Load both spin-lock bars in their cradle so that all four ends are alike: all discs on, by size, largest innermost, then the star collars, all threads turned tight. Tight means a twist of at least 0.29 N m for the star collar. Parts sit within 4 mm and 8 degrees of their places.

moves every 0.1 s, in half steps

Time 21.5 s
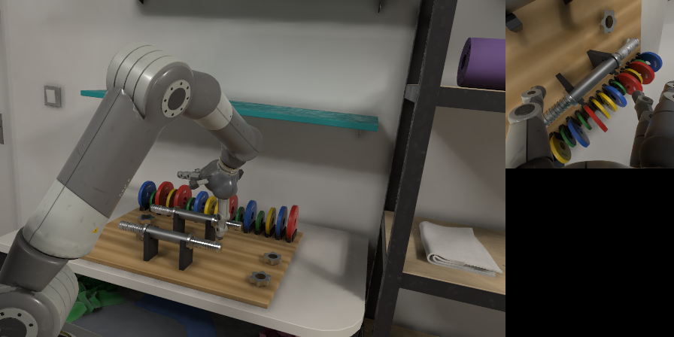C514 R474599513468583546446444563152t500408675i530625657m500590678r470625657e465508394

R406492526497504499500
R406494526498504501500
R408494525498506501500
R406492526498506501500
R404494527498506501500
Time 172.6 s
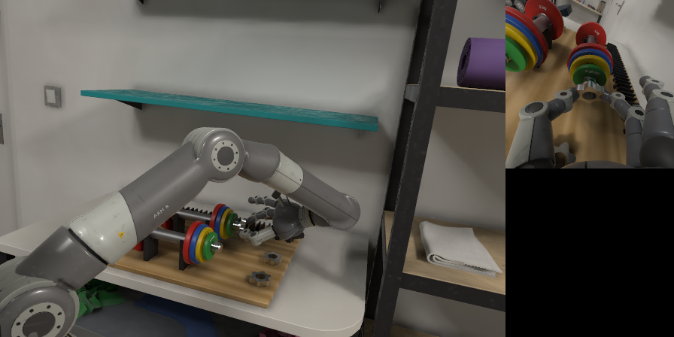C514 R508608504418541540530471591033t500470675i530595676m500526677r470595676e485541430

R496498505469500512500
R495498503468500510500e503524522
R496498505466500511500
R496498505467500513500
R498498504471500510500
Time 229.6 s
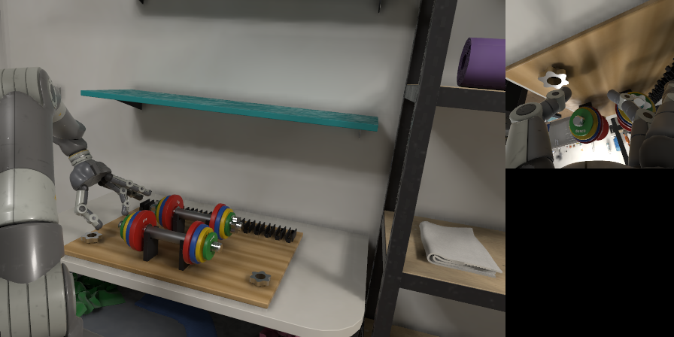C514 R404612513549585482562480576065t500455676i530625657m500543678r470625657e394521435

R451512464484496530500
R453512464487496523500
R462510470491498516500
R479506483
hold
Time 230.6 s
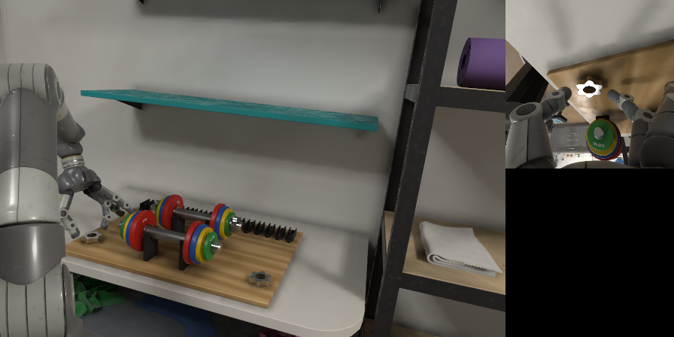C514 R394617504534590474561500579065t500455676i530625657m500543678r470625657e396519434

R509526492501496502500t500504500m500496500
R507516495t500512500m500488500
R502508499t500512500m500488500
R502504499t500512500m500487500
Rt500512500m500487500
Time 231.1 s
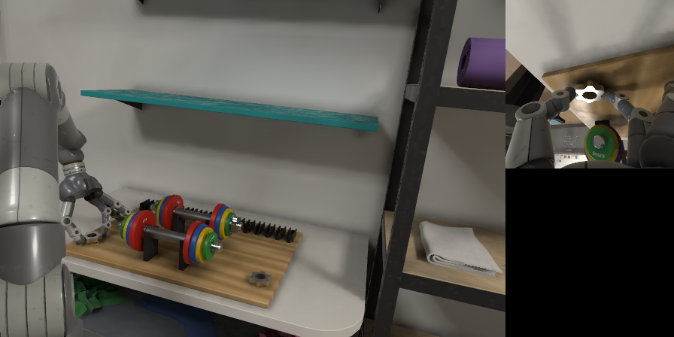C514 R395622503534591475559500581048t500463676i530625657m500534679r470625657e397518433

Rt500513500m500487500
Rt500513499m500499499
Rt500511496i500497503m500481493r500497503
Rt500521491i500493506m500463483r500493506
Rt500529486i500493506m500450474r500493506
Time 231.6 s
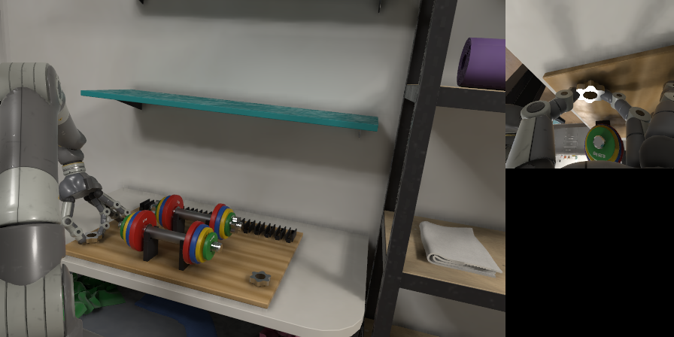C514 R395622502533591475559501581035t500470676i530622659m500528678r470622659e397518433

Rt500530487i500492506m500454476r500492506
R503498501t500531487i500492506m500454477r500492506
R506478501503498501500i500492506r500492506
R510452500507496503500t500528489i500492505m500457479r500492505
R528436495515492511500t500529488i500492505m500456478r500492505
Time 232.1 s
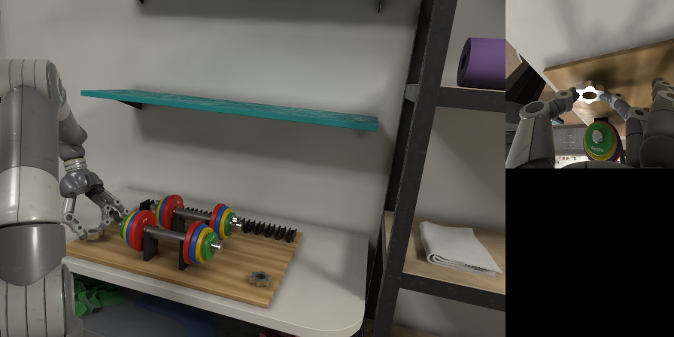C514 R396617503533592477558500581033t500470675i530610669m500527678r470610668e399516431

R546430493521488520500t500526490i500492505m500460481r500492505
R555430489522486521500t500529488i500492505m500456478r500492505
R557436488524484520500t500530488i500493503m500454477
R561440487525484522500i500496502
R571440483523484523500i500497501
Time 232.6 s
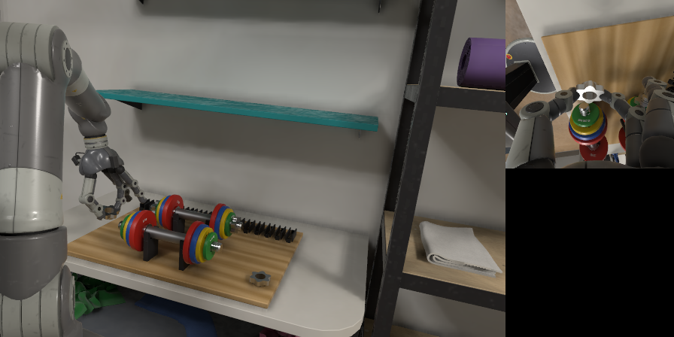C514 R409601501517598499548492588033t500470675i530599675m500527678r470600674e415501406

R580444479522486521500i500496501
R586450477522486521500
R592456475522486521500
R597462472522486521500
R598472469521486520500
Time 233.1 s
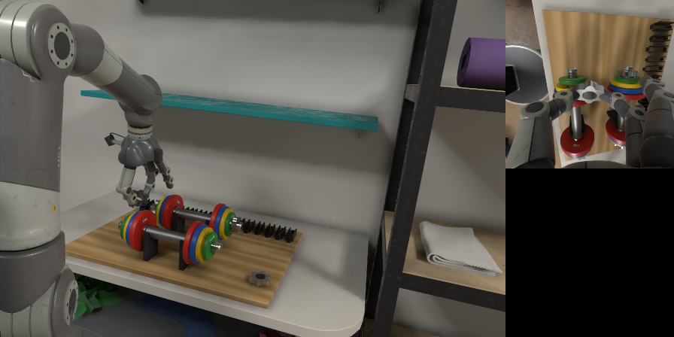C514 R435586494492597524536480591033t500470675i530594676m500527678r470600675e425498382

R601480467520488518500
R601486467520488518500
R600492465520488518500
R600498465520488518500
R599506464520486518500
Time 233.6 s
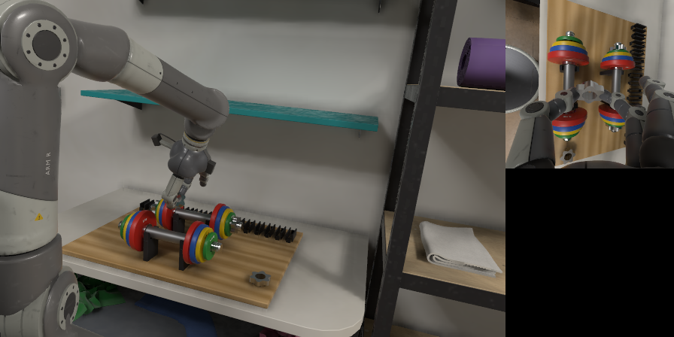C514 R462583485471587540530468590033t500470675i530594676m500527678r470600675e428498378

R596514463520486518500
R592518464518486519500
R581524466520486518500
R575530468521486517500
R565534467520486518500
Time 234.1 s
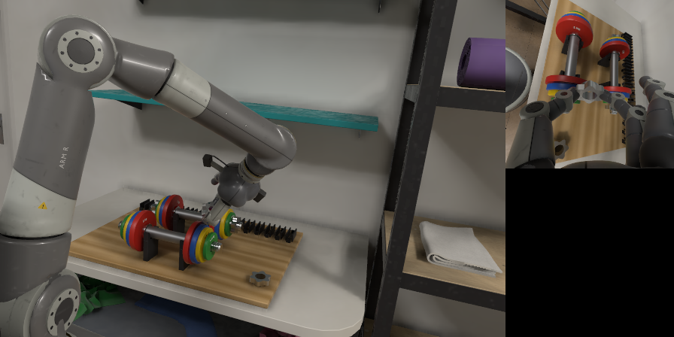C514 R484587476453573550525457587033t500470675i530594676m500527678r470600675e437501402

R556538471518486519500e576546593
R546544475519486521500e587552576
R540550477522486521500
R536554475525484522500
R530554477525484522500
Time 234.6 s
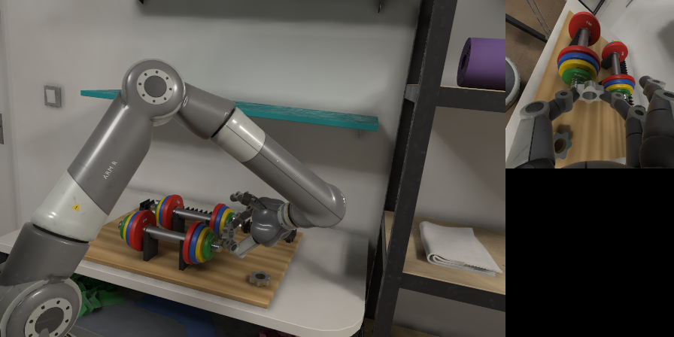C514 R499600468432548555523443579033t500470675i530594676m500527678r470600675e462515419

R519550482521486520500
R499538491515490514500
R486524500508494509500e533516487
R487510502503498505500
hold
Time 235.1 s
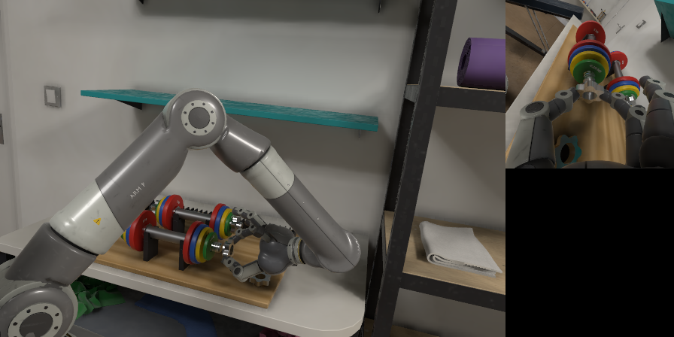C514 R499609466422532554524436573033t500470675i530594676m500527678r470600675e477524417

R498498501
R498498501
hold
hold
R491500501
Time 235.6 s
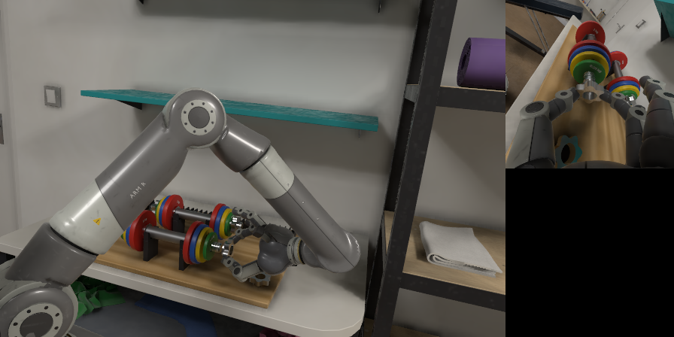C514 R499609466422532554524436573033t500470675i530594676m500527678r470600675e477524417

R485500503e494492492
R483498504e496490488
R487498502e494492492
R492498503488498504500e492496503
R495498503474498508500
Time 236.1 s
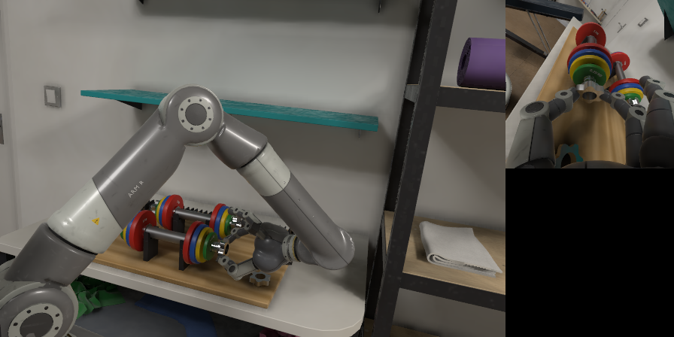C514 R496608467421534552525441577033t500470675i530594676m500526678r470600675e476522416

R495498503468500510500
R493498505466500511500
R493498505466500511500
R495498506468500510500
R495498506468498510500
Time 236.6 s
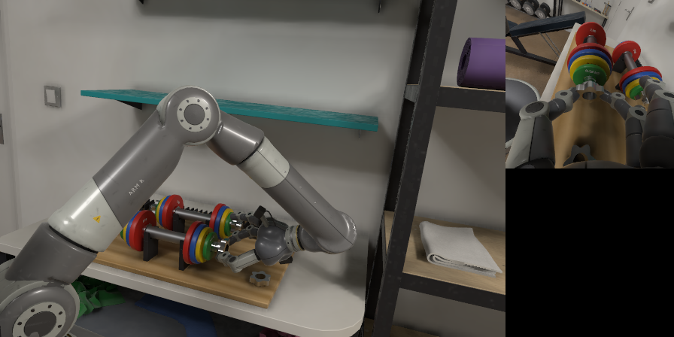C514 R496608467418541540530471591033t500470675i530594676m500526678r470600675e474523420

R495498506467498513500
R495498506467500513500
R495498506468500510500
R495500506468500510500e500516522
R496500505471500510500e502516520
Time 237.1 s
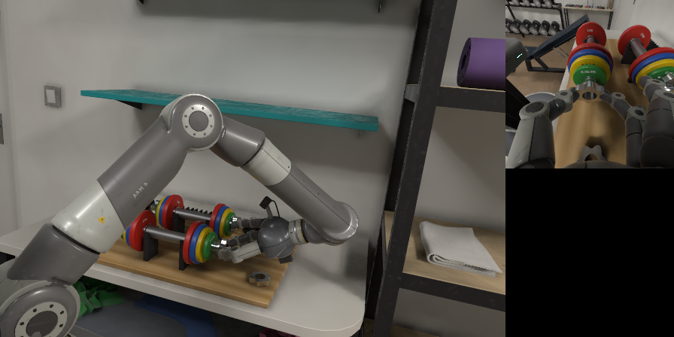C514 R496608467414543527531503595033t500470675i530594676m500527678r470600675e475526425

R499500503481500508500
R503500501
R506500498
R508498497
hold
hold
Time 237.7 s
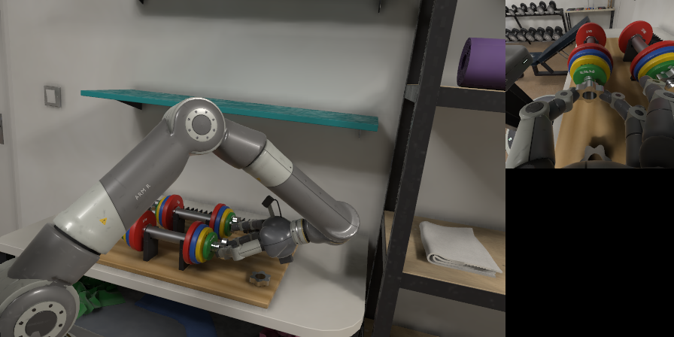C514 R496608467413542525531509595033t500470675i530594676m500526678r470600675e476528426

Rt500516495m500475491
Rt500501500m500499500
R506500498t500499500m500501500
R506500498t500498500m500502500
Rt500497499m500502499
Rt500493499i500509496m500508499r500507496
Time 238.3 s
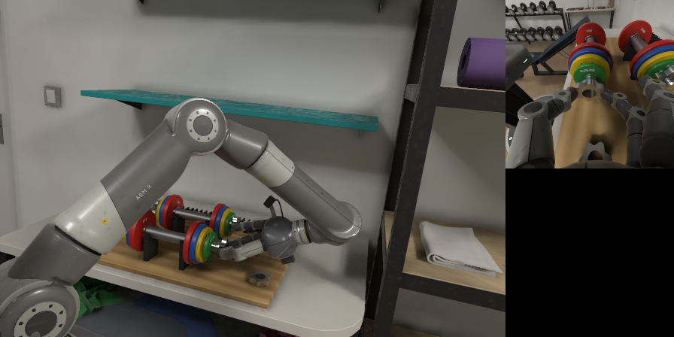C514 R497608467413542525531509595041t500466676i530595676m500530678r470600675e477528425

Rt500482499i500519490m500518499r500514491
R498500501t500477500i500517490m500523500r500514491
Rt500476500i500516489m500523500r500514490
Rt500484500i500512491r500512490
Rm500508500r500509492
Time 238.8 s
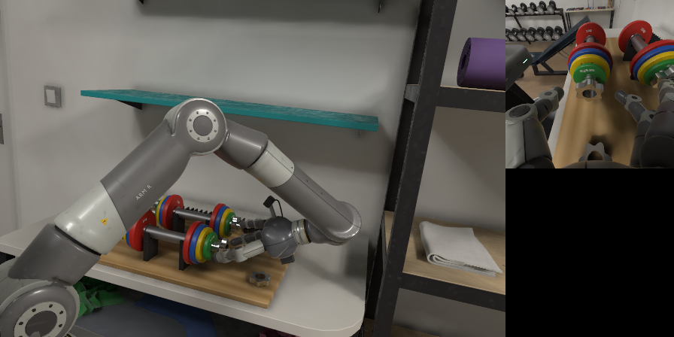C514 R497608467413542525531509595096t500439676i530619661m500559678r470620661e477528425

Ri500506496r500506495
Ri500504497
hold
R502500499
Ri500503498
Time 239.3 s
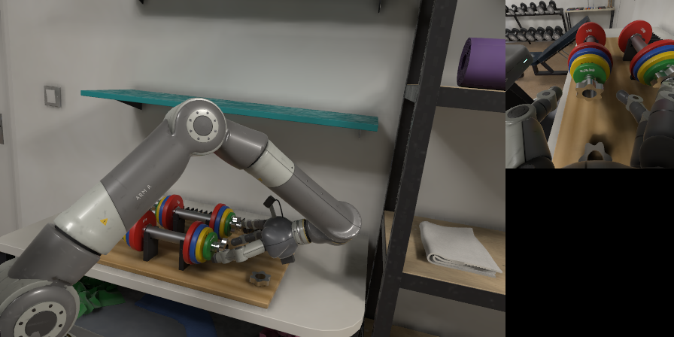C514 R497608467413542525531509595099t500438675i530622660m500560678r470624657e477528425

R498494501506496498500
R496482505517490493500i500502498
R495474506528488491500
R493474505530488491500
R495474506529486490500
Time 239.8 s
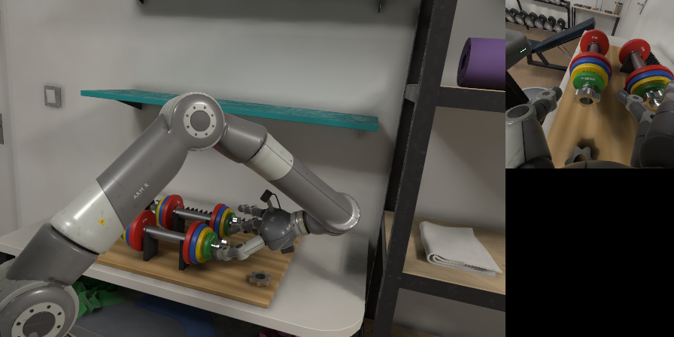C514 R496604468413542525523489597100t500437675i530625657m500560678r470624657e476525422

R493474507528486491500
R493472507528488491500
R496472508529488492500
R493474507530486491500
R493474507529486490500e490488490
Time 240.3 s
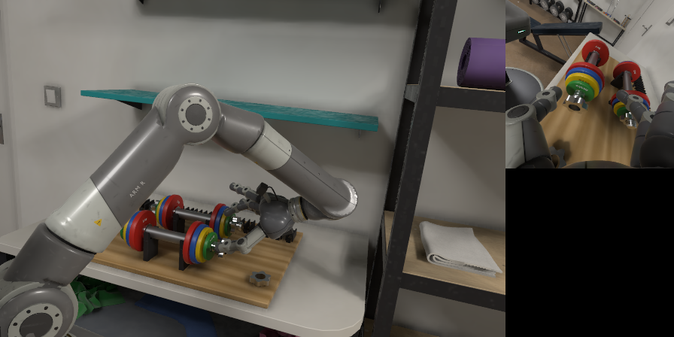C514 R494596470414543526506458591100t500437675i530625657m500560678r470624657e474521416

R493474507528488491500
R494476509528488491500
R495478506529486492500e502490474
R493478507529486492500e505490472
R493480505528488491500e500490476
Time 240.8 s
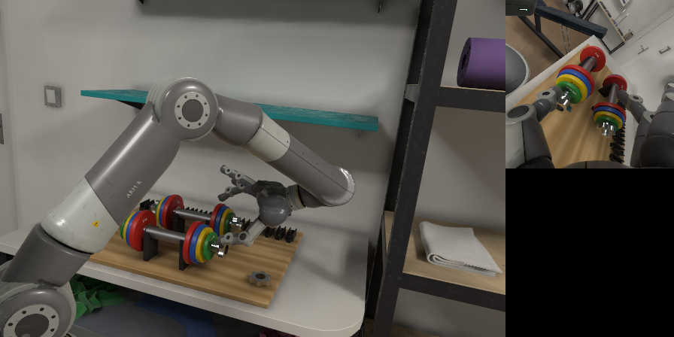C514 R492589473414544527491435575100t500437675i530625657m500560678r470624657e473518411

R492480506528488491500e502492474
R493490505523490494500e505496479
R501506504
R504512509
R504510512500500500500
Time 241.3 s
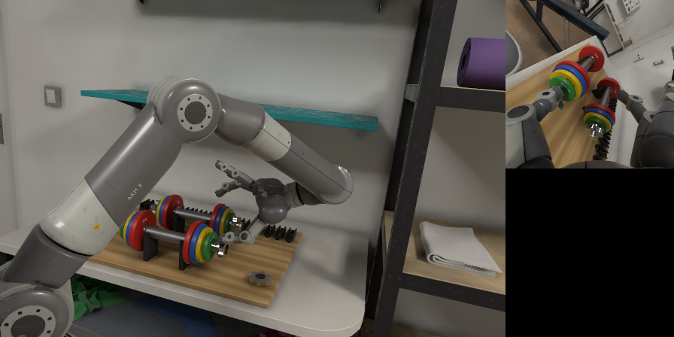C514 R492589475414543528484426566100t500437675i530625657m500560678r470624657e474518408

R504506517
R508502529
R510506539
R509516538t500498501
R508524529
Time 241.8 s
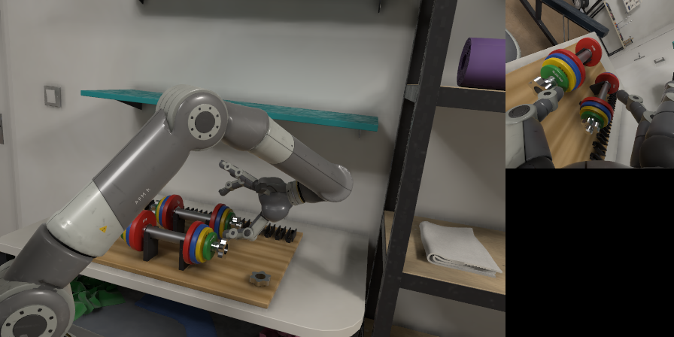C514 R494590482414544527484427566097t500440676i530625657m500560678r470624657e477521412

R507532524
R506536515t500495500
R501538504t500495500
R497538495
R493538486t500494500
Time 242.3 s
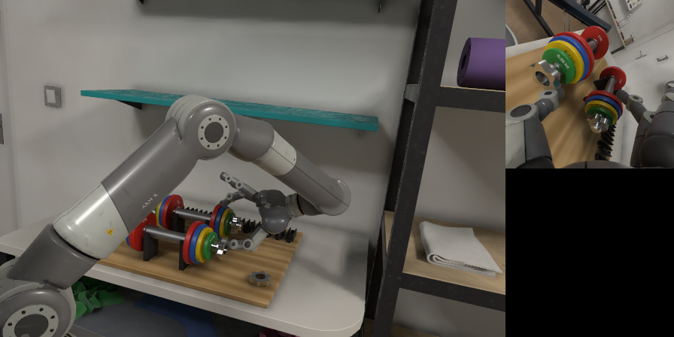C514 R495600485414543527483426565097t500440676i530625657m500560678r470624657e481526416

R490532475t500493499
R488522469t500494499
R487512463t500495499
R486504461
R487494463e482480488
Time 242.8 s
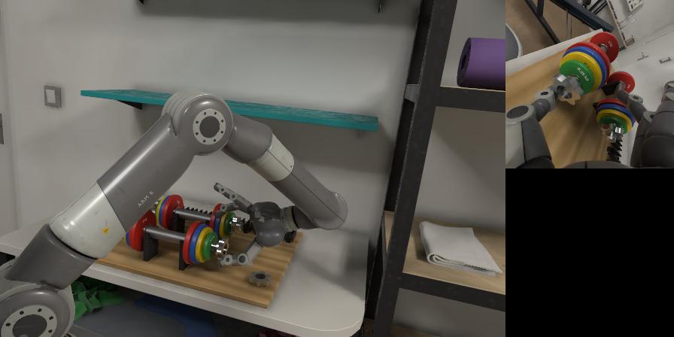C514 R491605476414543528484426565104t500433676i530625657m500560678r470624657e480523413

R489484466t500500499
R489476474t500501500
R492470478t500503500
R495464489
R496462498t500504501
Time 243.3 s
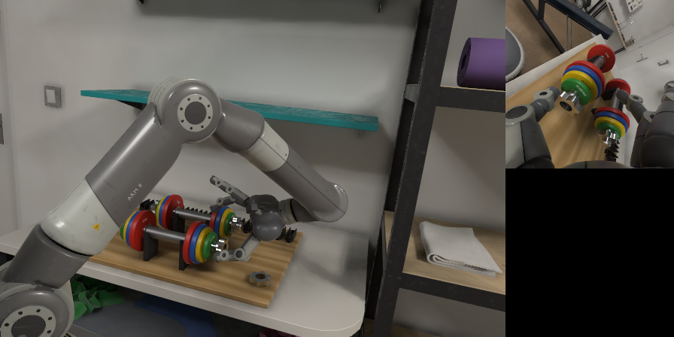C514 R489597471415544528484426565104t500433675i530625657m500560678r470624657e475518408

R500462507t500505501
R504468517t500506501
R504476517t500506501
R502488511
Rt500508501
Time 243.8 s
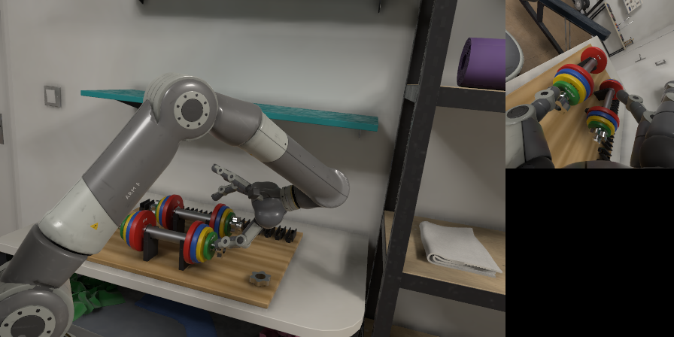C514 R490590473414544528484427566103t500434676i530625657m500560678r470624657e473517408

hold
Rt500508500
Rt500508500
Rt500509500
R500500507
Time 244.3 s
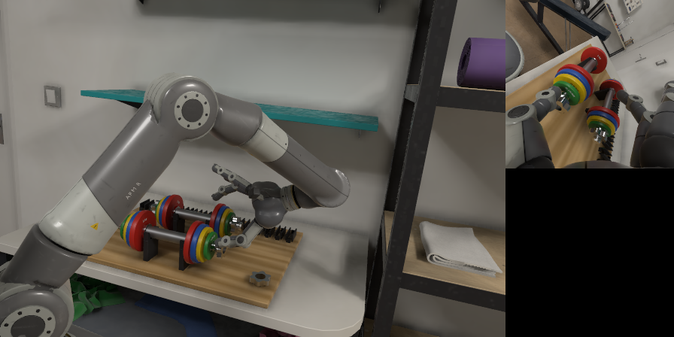C514 R490590473414544527484427567101t500436676i530625657m500560678r470624657e473517408

R504494519
R507490534t500508500
R509498545
R510512549
R507524542
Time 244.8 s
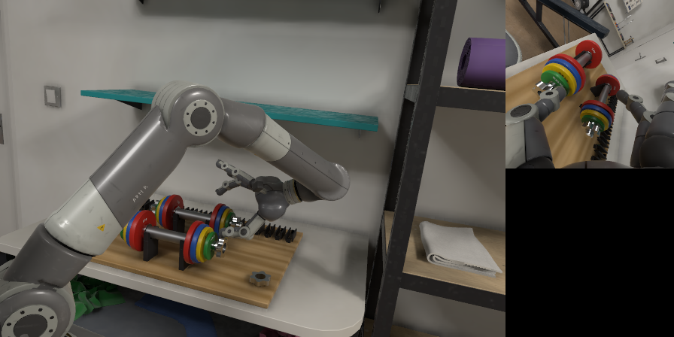C514 R492590482414544527484428567093t500444676i530625657m500560678r470624657e476520411

R509522528t500496500
R509530520t500494500
R504538517t500492500
R499538506t500491500e504512517
R498538494t500492500
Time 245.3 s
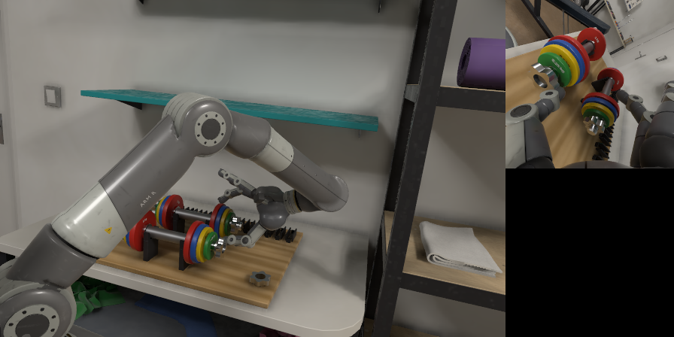C514 R493598486414543527484426565094t500443676i530625657m500560678r470624657e479525416

R494538485t500490500
R490532475t500489500
R487522467t500491499
R487514463t500493499
R487502463t500496499
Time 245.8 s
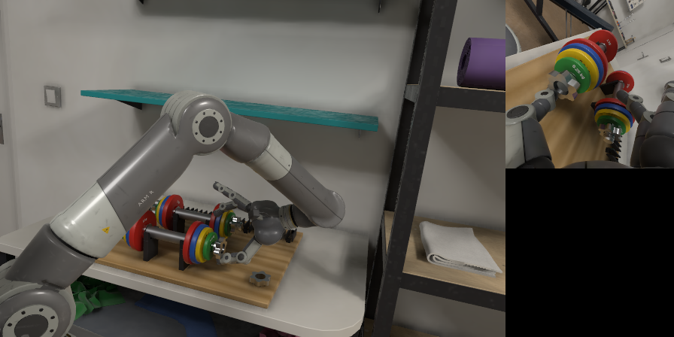C514 R491605479414543528484426565105t500432676i530625657m500560678r470624657e479524415

R488494465t500499499
R487484467t500501500
R488476472t500502500
R491470480t500503500
R495464489t500504501
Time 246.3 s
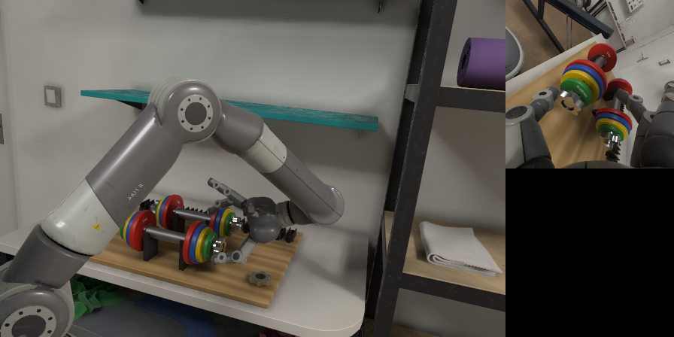C514 R488599471415544528484426565105t500432675i530625657m500560678r470624657e475518409

R499462498t500505501
R502464506t500506501
R504466517t500506501
R505472525t500506500
R509480535t500507500
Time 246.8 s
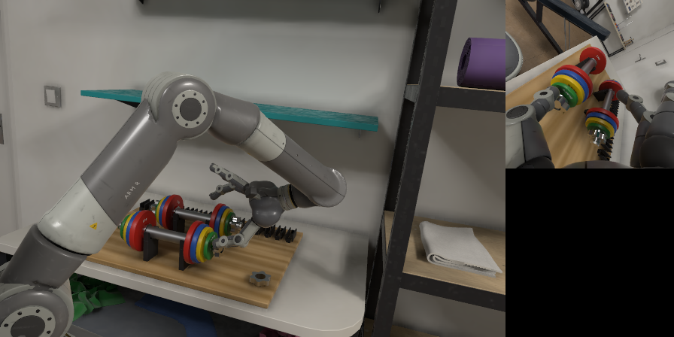C514 R488590474414544527484428567106t500431675i530625657m500560678r470624657e473516408

R511490541t500509500e506512523
R516502547t500512501
R515518553t500512501
R507534546t500505501
R504532527t500499500
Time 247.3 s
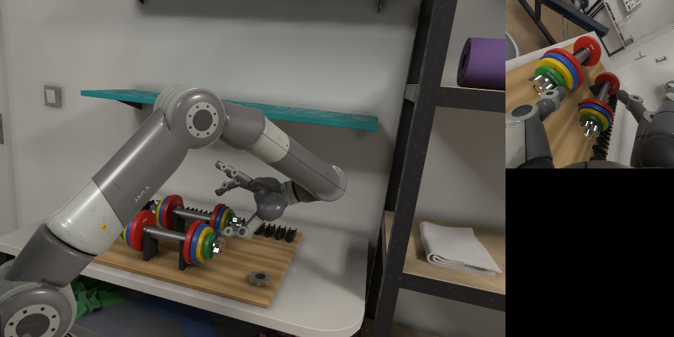C514 R491591484414544526484428568092t500445676i530625657m500560678r470624657e476521414

R505534514t500496500
R504538509t500494500
R500538500t500492500
R496536491t500491500
R492534478t500489499
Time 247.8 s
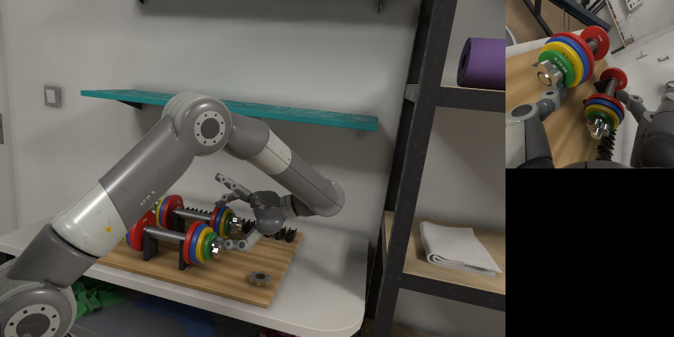C514 R491601486414543528483426565095t500442676i530625657m500560678r470624657e479525417

R488528469t500489499
R486516466t500490499
R486506461
R487496463
R488488465t500499500
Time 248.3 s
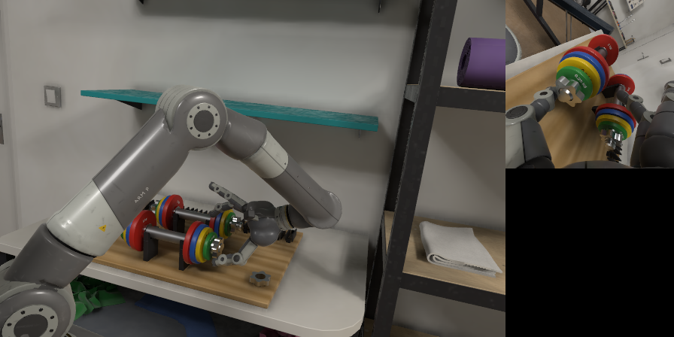C514 R488604477414543528484426565105t500432675i530625657m500560678r470624657e477521413

R488480469t500501500
R490472478t500503500
R494466487t500504500e480484492
R495464493t500505500
R498464504t500505500
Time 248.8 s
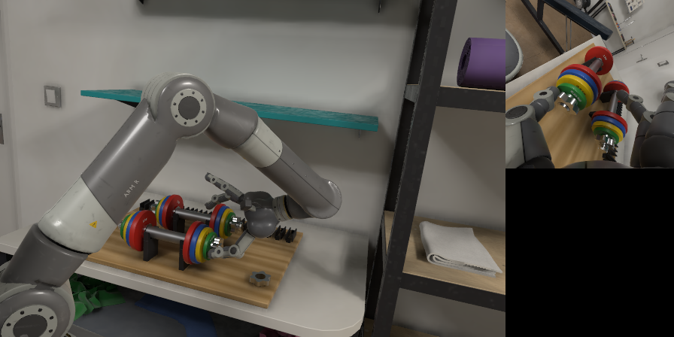C514 R486597472415544528484426565104t500433675i530625657m500560678r470624657e472516409

R502466511t500506501
R504480509t500506501
Rt500506501
R502498503t500507501
hold
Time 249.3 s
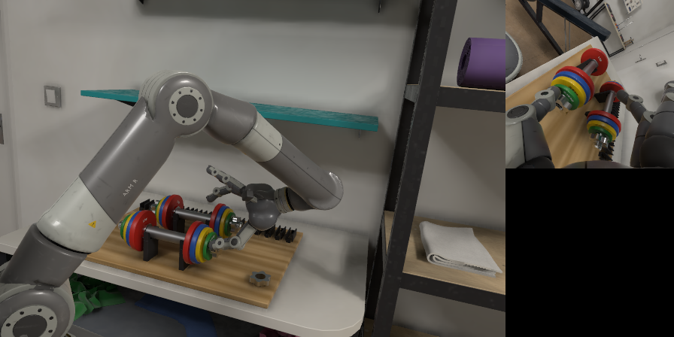C514 R486592473414544528484427566103t500434676i530625657m500560678r470624657e471516408

Rt500508500
hold
R501500504t500508500
R504492517
R506484530t500507500
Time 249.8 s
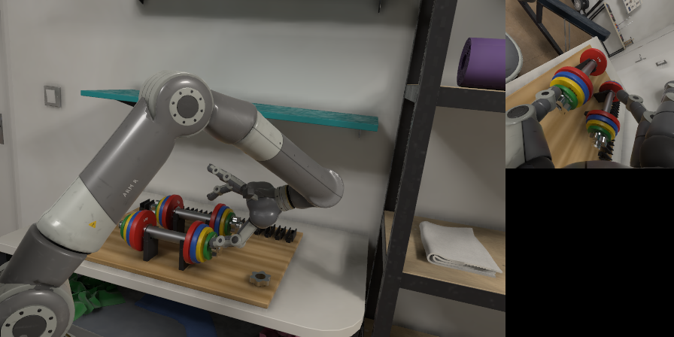C514 R487590474414544527485428567102t500435676i530625657m500560678r470624657e471516409

R510486539t500508500
R513498547t500510500
R511514551
R506524544t500501501
R507524527t500497501
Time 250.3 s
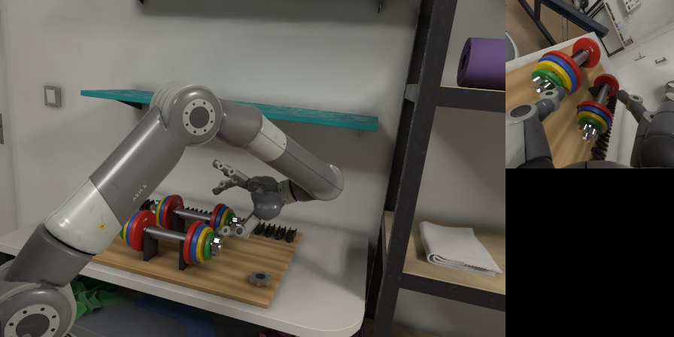C514 R489590484414544527484428567093t500444676i530625657m500560678r470624657e474520414

R508530519t500496501
R505538514t500494500
R501540504t500493500
R498536494t500493500
R494536485t500492499
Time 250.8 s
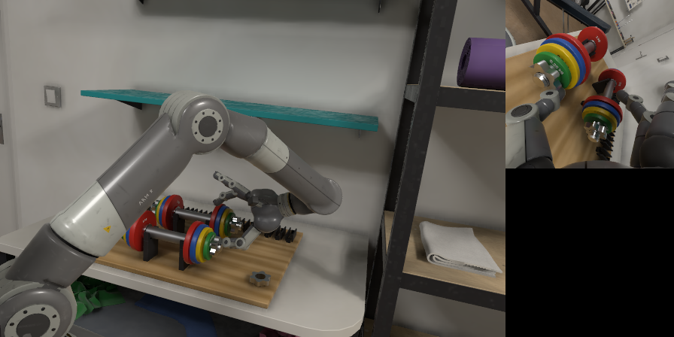C514 R490600486414543528484426565094t500443676i530625657m500560678r470624657e478524417

R491532472t500491499
R487520467t500491499e489490495
R487510463
R487500463t500495500
R488490465t500498500
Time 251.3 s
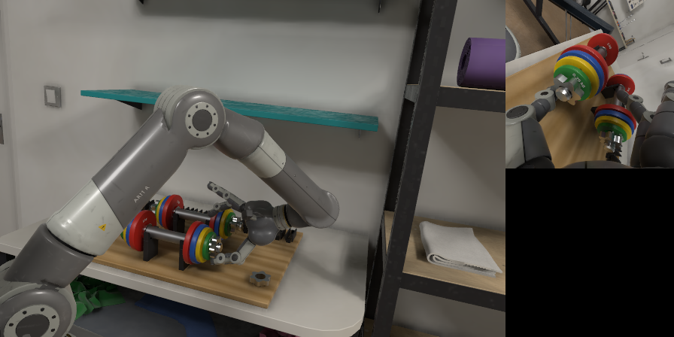C514 R487604477414543528484426565104t500433676i530625657m500560678r470624657e476521414

R487482467
R489476474t500502500
R492468481t500503500
R494464492t500504500
R497462499t500505500
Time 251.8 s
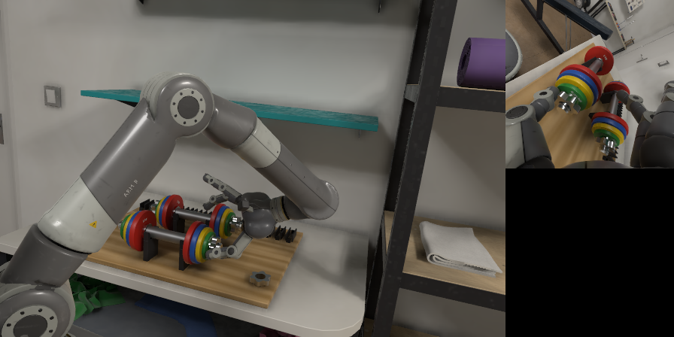C514 R485596472415544528484426565104t500433675i530625657m500560678r470624657e471516409

R501464509t500505500
R505468518t500506500
R507474527t500506501
R509480535t500507501
R512490543t500510501
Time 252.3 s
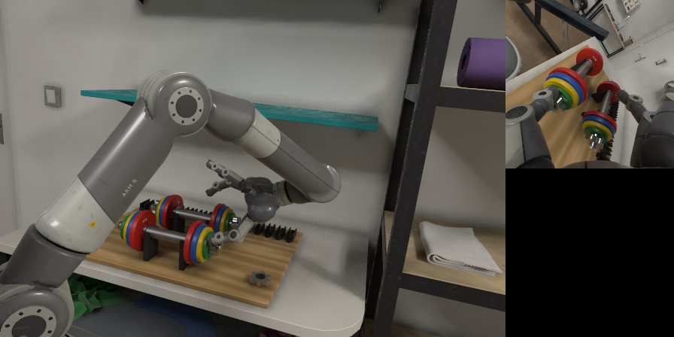C514 R486588477414544527486429569107t500430675i530625657m500560678r470624657e471516409

R516504547t500513501
R514522551t500513501
R507536546t500506501
R504528527t500501500
R504534517t500499500e508514522
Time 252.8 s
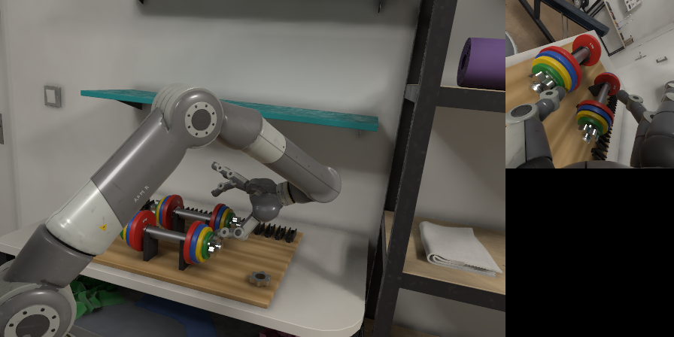C514 R489593487414544527484427567093t500444676i530625657m500560678r470624657e475521415

R501540509t500497500
R497540502t500495500
R496524498t500494500
R497512499t500492500
R501506509t500490500
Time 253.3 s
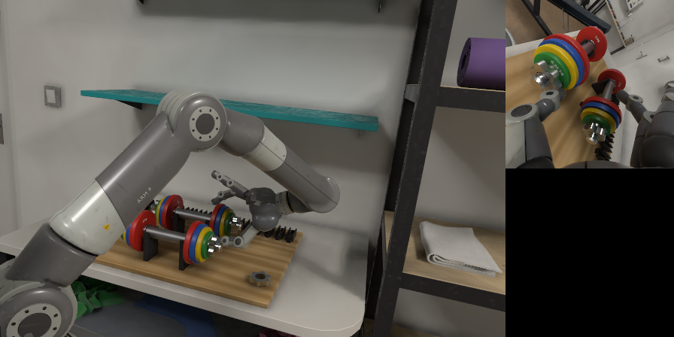C514 R489599488414544527483426566093t500444676i530625657m500560678r470624657e476523418

R507508517t500499500m500496500
R509526503502508506500t500510500m500488500
R510544479503516515500m500488500
R507548457502518518500t500510500m500488500
R502540450504518517500t500503500m500495500
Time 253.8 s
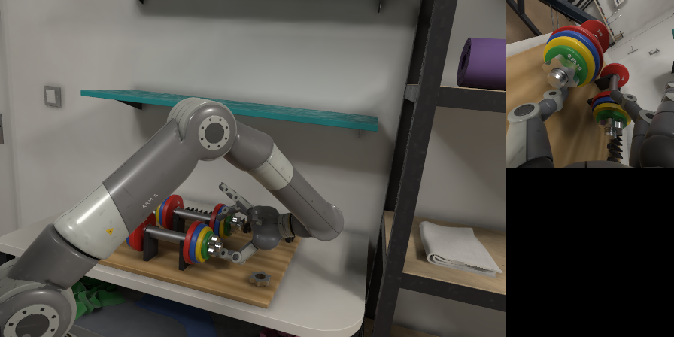C514 R491608484414534537498424565073t500450676i530625657m500547678r470624657e481527417

R496526445503518515500t500504500m500495500
R495514440501516516500t500504500m500496500
R495498443501516516500t500502500m500496500
R495488450503514515500t500511498i500495504m500483497r500496503e500488471
R497490471501508509500t500504499i500499501m500494499r500499500
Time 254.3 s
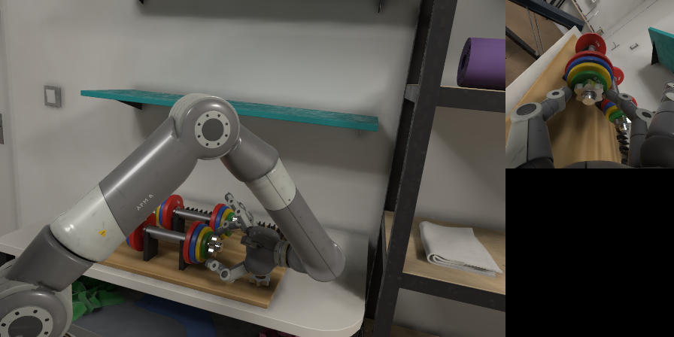C514 R490609469417521552519424562055t500457676i530622659m500535677r470622659e483524408

Rt500501500i500501499m500504501r500501499
hold
Rm500506501
R500500500503500501500t500504500m500495500
R502500499509500499500t500512500m500488500
